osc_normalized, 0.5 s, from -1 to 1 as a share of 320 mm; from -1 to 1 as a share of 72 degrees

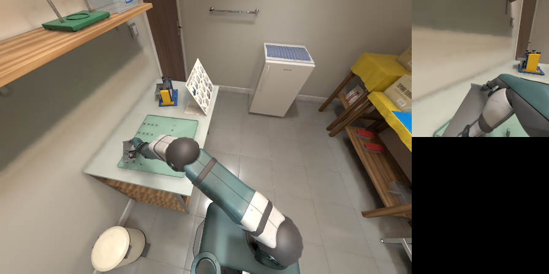R 342 728 93, -24 66 -71, 90 43 9, 65, tips 18 -11 123, 21 104 125, 6 35 76. Base. Camera 13 189 803, 59 13 -80, 21 -98 0

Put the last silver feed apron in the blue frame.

[-0.001, -0.002, -0.001, 0.000, 0.000, 0.000, -0.95, 0.009, -0.050, -0.032, 0.000, 0.005, -0.001, 0.000, 0.000, 0.000, 0.000, 0.000, 0.000]
